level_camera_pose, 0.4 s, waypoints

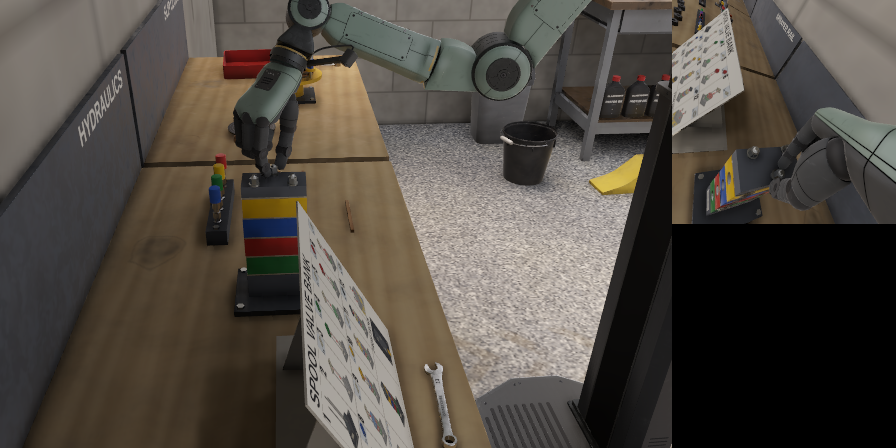R -106 475 1024, 0 100 0, -60 -1 -80, 7, tips 19 38 149, 21 76 151, 8 52 90, -13 48 80. Base. Camera 733, 0 50 87, 100 -1 0
R473619506500600500440499420007t500500500i500500500m500500500r500500500 B500500500

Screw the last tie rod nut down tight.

R473620506501600500440501420000t500503499i501489499
